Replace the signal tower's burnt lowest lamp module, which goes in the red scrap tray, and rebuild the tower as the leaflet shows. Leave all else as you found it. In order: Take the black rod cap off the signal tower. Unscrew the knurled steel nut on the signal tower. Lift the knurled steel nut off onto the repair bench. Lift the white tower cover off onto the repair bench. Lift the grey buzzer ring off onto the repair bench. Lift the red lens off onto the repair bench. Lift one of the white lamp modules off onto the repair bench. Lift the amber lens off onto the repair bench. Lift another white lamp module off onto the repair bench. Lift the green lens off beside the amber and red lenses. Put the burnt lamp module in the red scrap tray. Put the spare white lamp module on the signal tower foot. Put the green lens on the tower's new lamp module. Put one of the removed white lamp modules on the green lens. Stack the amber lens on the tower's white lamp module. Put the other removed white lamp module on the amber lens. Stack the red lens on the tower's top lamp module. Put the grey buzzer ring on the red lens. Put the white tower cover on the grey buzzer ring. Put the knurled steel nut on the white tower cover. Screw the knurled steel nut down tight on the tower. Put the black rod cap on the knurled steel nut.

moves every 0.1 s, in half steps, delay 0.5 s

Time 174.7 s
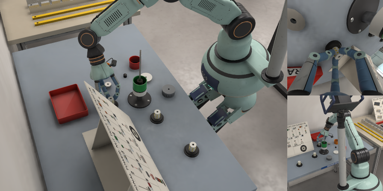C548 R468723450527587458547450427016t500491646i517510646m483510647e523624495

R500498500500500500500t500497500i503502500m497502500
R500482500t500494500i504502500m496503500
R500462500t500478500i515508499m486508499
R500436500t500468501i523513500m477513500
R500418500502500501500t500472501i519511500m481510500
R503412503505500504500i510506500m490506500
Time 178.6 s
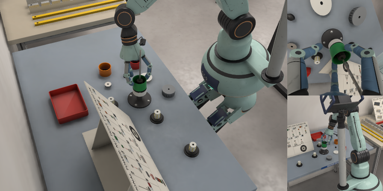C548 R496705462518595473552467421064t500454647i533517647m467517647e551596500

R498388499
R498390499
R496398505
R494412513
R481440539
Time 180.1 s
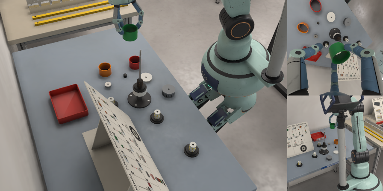C548 R487659481518594472552467421063t500454647i533516646m467516647e559590508

R469582568
R469584568
R469584563
R472588555
R479590547
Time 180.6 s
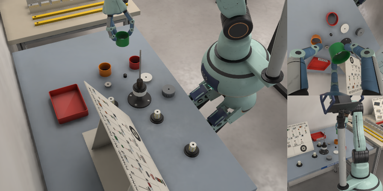C548 R477683502518594472552467421063t500454647i533516646m467516647e547597513

R489578529
R495564512
R499544502
R500530500
R500520500
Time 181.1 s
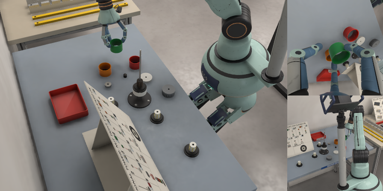C548 R469707519519594472552467421063t500454647i533516646m467516647e532608520

R500512500
hold
hold
R500500500
hold
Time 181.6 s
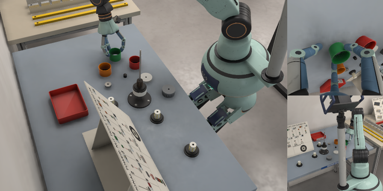C548 R467722523518594473552467421063t500454647i533516646m467516647e525616523

Ri492499498m509498498
Ri497499500m503499500
Rt500499500i501501500m499501500
Rt500496500i503502500m497502500
R500496500i503503500m496503500
R500480500t500501500
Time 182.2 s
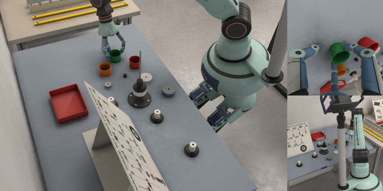C548 R467724523518595473552467421063t500454647i533516646m467516647e525616523

R501462498t500502500i505504500m495504500
R506442487i504504500m496504500
R514432470m498504500
R526438444497500497500i501502500
R537456421494500495500i500502500
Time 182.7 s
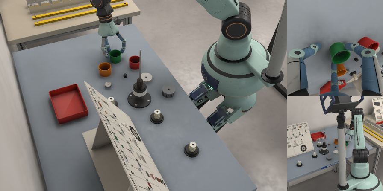C548 R467724523518595473552467421068t500452647i536517647m465517647e525616523

R542470412493500496500m500501500
R544478409493500496500
R543482408492500494500
R544482406492500494500
R544480406492500494500
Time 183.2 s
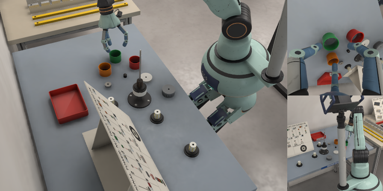C548 R470709516518594472552467421076t500453647i540522647m460522647e532608519

R544480409492500494500
R543482408493500496500
R544484409494500498500
R542486415
R533490429
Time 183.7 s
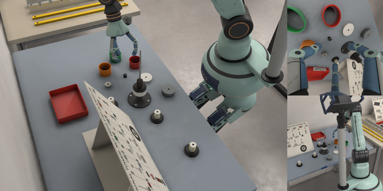C548 R482703491522592467550460423076t500453647i540523647m460523647e542600510

R524492450
R516496469
R507498485
hold
hold
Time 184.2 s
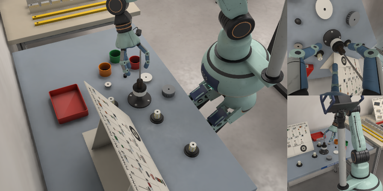C548 R493698469524589463549455425076t500453647i540523647m460523647e550596504

hold
R500508500t500512500i490494500m510494500
R500516500
R500520500t500513500i490494500m511494500
R499520502t500513500i489494500m511494500
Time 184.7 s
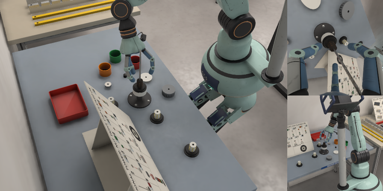C548 R498697459524589462549455425076t500453647i540523647m460523647e552595502

R500520500t500503499i497498499m503498499
R500520500t500508497i490494496m511494496
R500518500t500502499i498499499m502499499
R500516500t500509498i491495497m509495497
R500510500t500513496i486492495m514492494
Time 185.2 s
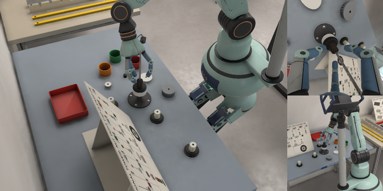C548 R498700459525589462549455426052t500467647i530517647m471517647e551595501

R500504500t500499501i501501501m499500501
Rt500502500i496498499m505497499
Rt500493503i504503503m496504503
Rt500496502i503502503m496503503
Ri504503503m495504503
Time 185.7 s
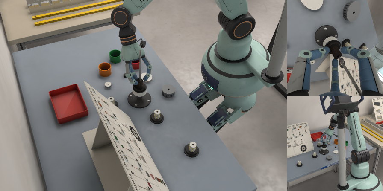C548 R497705459525589462549455426034t500475645i522513645m479512645e549597501

Ri502501501m498501501
hold
Rt500505500i495497500m505497500
hold
Rt500505500i495497500m505497500
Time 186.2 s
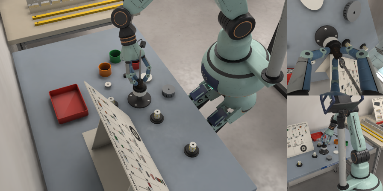C548 R497705459524589462549455426033t500476646i521512646m479512647e548597500

Rt500505500i495497499m506497499
Rt500505500i499499499m502499499
Rt500505500
Rt500505500m501500499
Rt500505500
Rt500505500i499500500
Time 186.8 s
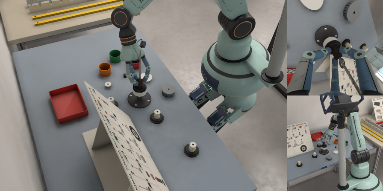C548 R498705459524589462549455425026t500480647i518511647m482511647e548597500

hold
Rt500503498i495498498m506497498
Rt500505496i490495495m510494495
R500496500t500504497
R500480500i491496496
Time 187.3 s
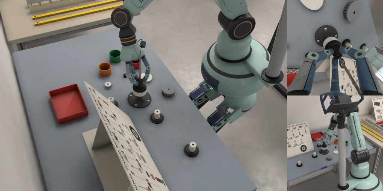C548 R497705459524589462549455425020t500488647i519510647m482510647e548597500

R500456500m509497496
R500426500t500504498
R500404500
R500392500t500505498i491496496m510496496
R498390499t500506497i489496495m511496495
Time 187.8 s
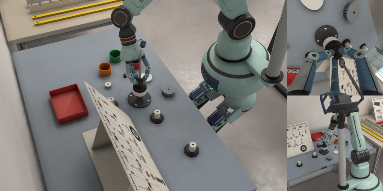C548 R497705459525589462549455425016t500490646i517509646m483509646e548597501

R498390499i489495495m512495495
R498388499
R500390500
R496396499i488496495
R481414495
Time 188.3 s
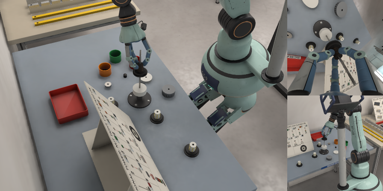C548 R498682459524589462549455425016t500490646i517509646m483509646e558591503

R462436489498502499500
R430470484497510497500
R407504480497516497500
R399534478497518497500m513496494
R401552478498520499500
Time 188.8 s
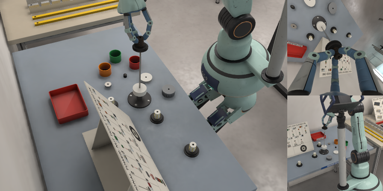C548 R497652459524590462549456425016t500490645i517509646m484509646e565588505

R407564480497520500500
R412570481497520500500
R419576482497520500500
R423582483497520500500
R429586485497520500500
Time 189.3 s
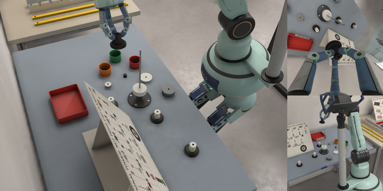C548 R476650454521589459539454421016t500490645i517509646m484509646e549597502

R432590485497520500500
R436592486497518503500
R436596486497520503500
R441596487497520500500
R442600488497518500500
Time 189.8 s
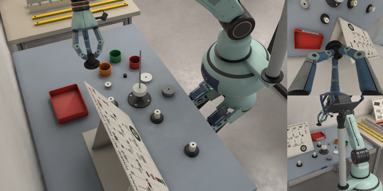C548 R453669449514588454524452416016t500490645i517509646m484509646e530613499

R451596490499514502500
R462584492499510502500
R478564495
R491540498
R498518499
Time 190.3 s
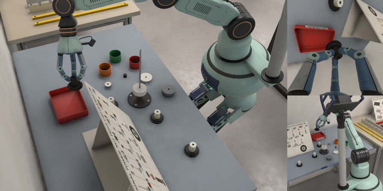C548 R437693446506587451509450414016t500490645i517509646m484509646e518631497

R500506500
hold
Rt500504498i487496495m514497494
R501502498502500501500
R508516494509500502500m513497494
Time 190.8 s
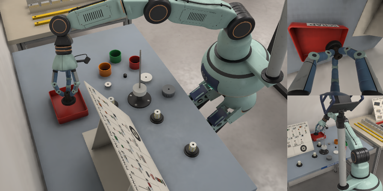C548 R430710444503586450505450414016t500490645i517509646m484509646e511646495

R515530489513500503500
R513538490512500502500
R509542495507500501500
R504536498
R500524500i487497494
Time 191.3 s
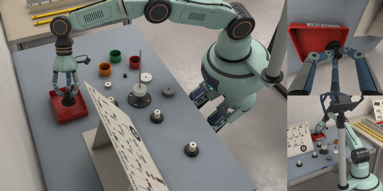C548 R430711444502587451505451413016t500490645i517509646m484509646e512646495

R500516500
R500512500
hold
Rt500503499
hold
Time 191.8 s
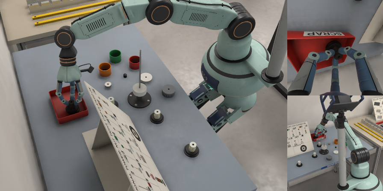C548 R432721443502590457506457410016t500490645i517509646m484509646e513645492

hold
R500500500
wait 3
R500500500
Rm514496494
hold
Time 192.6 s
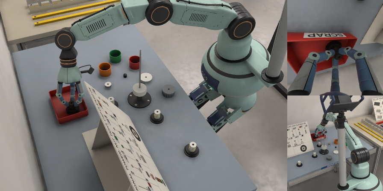C548 R432722443501590457506457410016t500491645i517510646m484510646e512646492

hold
R500504500t500502499i491497496m510497496
R501506498t500501500i497499499m503499499
Rt500499500i501501500m499501500
R500502500t500496500i503502500m497502500
R498486499t500492500i505503500m496502500
R501462498t500486501i508504500m492504500
R507430498i506503500m495502500
R517410498t500492501i501500500m499500500
R535404495500496500500i497499500m502499500
R555412494500492500500
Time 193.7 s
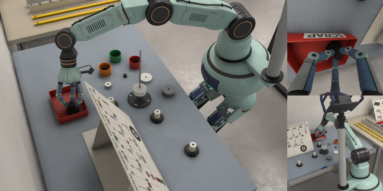C548 R432722443502590457506457410021t500489645i519511646m481511646e512646492

R572428492498490499500
R584442489498488499500
R591446485498486499500
R590448479498486499500
R587450474500488497500
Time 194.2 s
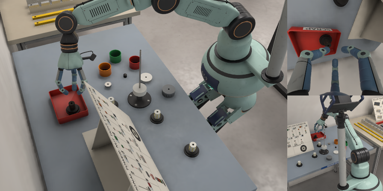C548 R438701442502590457507457410036t500475647i523513646m478513646e517634493

R586450465500488497500i500500501
R584450455497486497500
R579454449497486497500
R583462444500486497500
R586476447500488497500
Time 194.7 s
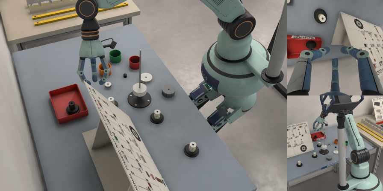C548 R461686438506589456517455412034t500475647i522513646m478513646e534610494

R589490449497488497500
R592504452497486497500
R592516455498486499500
R594524456498488499500
R593532460498488499500
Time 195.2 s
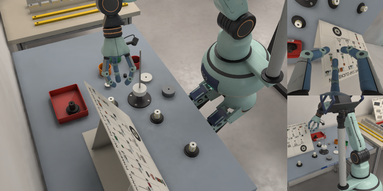C548 R484674425513589456527454415034t500475647i522513647m478513646e549599492

R590538463498488499500
R589540465498488499500
R589542465497486497500
R588546466497486497500
R585554467500488497500
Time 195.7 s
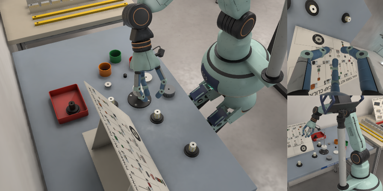C548 R510678412519588456536452420034t500475647i522513647m478513646e559593492

R576566472500490497500
R562576476498494499500
R540578486
R521572494
R507554498500500500500
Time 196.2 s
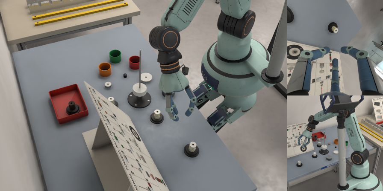C548 R532688403524587457544451425034t500475647i522513647m478513646e564592489

R503532500
R500514500
hold
hold
R497516500
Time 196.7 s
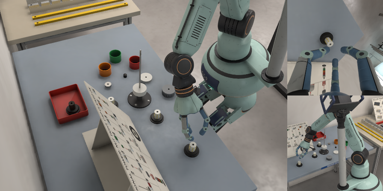C548 R546707398527587458547450427034t500475647i522513647m478513646e562597480

R496534499
R496542499
R497542500
R500532500
R500520500
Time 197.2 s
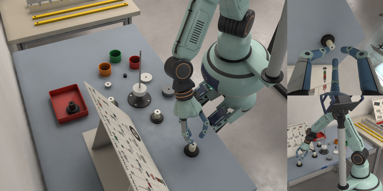C548 R546712398527587458547450427034t500475647i522513647m478513646e561598478

R500510500
hold
hold
R500500500i495497501m505497501
Ri490494496m509494497
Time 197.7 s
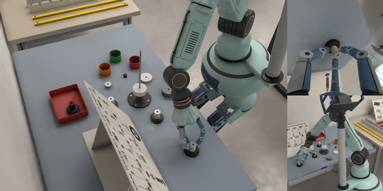C548 R545721397527587458547450427034t500475647i522513647m478513646e557603473

Ri490494496m510494496
Ri490494495m510494495
Ri489496495m511496495
Rm512498495
Ri489499495
hold
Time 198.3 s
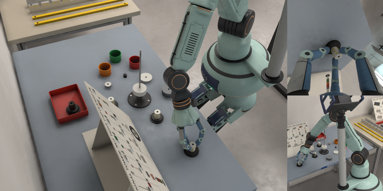C548 R545723397527587458547450427028t500475647i517509646m482509646e557603473

Ri489500496
hold
hold
R500480500
R499456502
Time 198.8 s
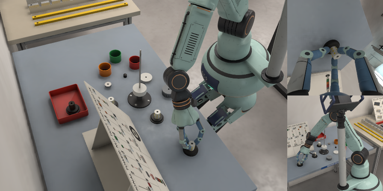C548 R545723397527587458547450427025t500475647i516506645m483508645e557603473

R492428509
R485408518
R473404532
R462408546
R456418557
R450422563
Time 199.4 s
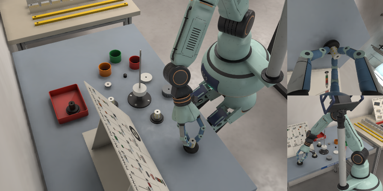C548 R545716398527587458547450427025t500475647i516506645m483508645e558601475

R449426564
R446428565
R446428565500498500500
R448428563
R448428566
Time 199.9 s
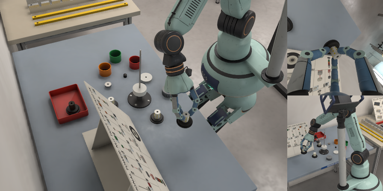C548 R536692409527587458547450427025t500475647i516506645m483508645e565591490

R448430566
R444430568
R444434568
R441442571
R439454577
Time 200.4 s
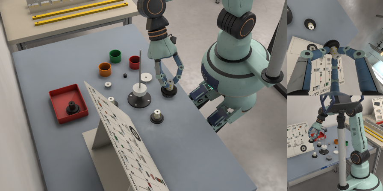C548 R522672427527587458548450428025t500475647i516506645m483508645e570587501

R443478572
R449500562
R465512542
R483518520
R495512506500500500500
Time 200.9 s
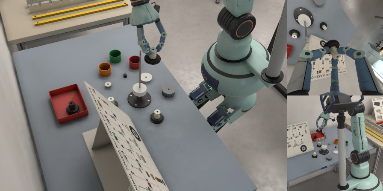C548 R507654447527587458548450427025t500475647i516506645m483508645e570586504

hold
hold
hold
R501500498
R501502498
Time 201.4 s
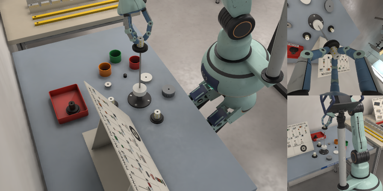C548 R498655458527587458548450428025t500475647i516506645m483508645e564588505

R501506498500500497500
R500510500
R500510500
R500510500
R500510500
R500512500
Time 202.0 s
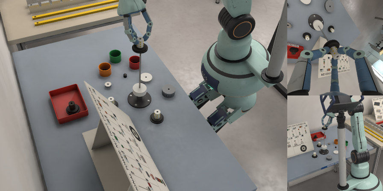C548 R498655458527587458548450428025t500475647i516506645m483508645e564589505

R500510500
R500510500
R500510500
R500510500
R500510500
